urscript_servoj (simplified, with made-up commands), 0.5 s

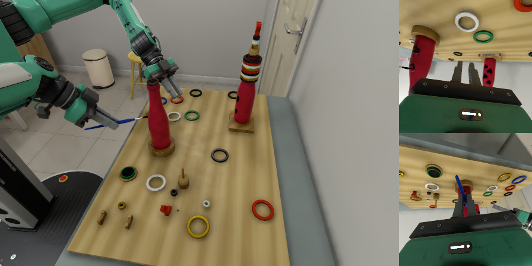R joints 110 26 -110 133 -124 70 -83, 485 -19 139, 57 21 -79, -35 94 0, 8. L joints 105 56 -118 116 57 -25 42, 635 177 120, 60 -51 -61, 65 76 -1, 16. Torso joints 551. Base. Camera 763 -465 542, -5 73 -69, 100 8 1
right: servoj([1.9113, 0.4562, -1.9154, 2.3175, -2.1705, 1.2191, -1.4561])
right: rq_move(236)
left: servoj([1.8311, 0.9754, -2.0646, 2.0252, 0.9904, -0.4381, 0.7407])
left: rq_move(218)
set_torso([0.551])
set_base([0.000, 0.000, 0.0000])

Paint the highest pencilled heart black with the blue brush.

right: servoj([1.8948, 0.4398, -1.9209, 2.3107, -2.1892, 1.2256, -1.4403])
right: rq_move(255)
set_base([0.000, 0.000, 0.0005])
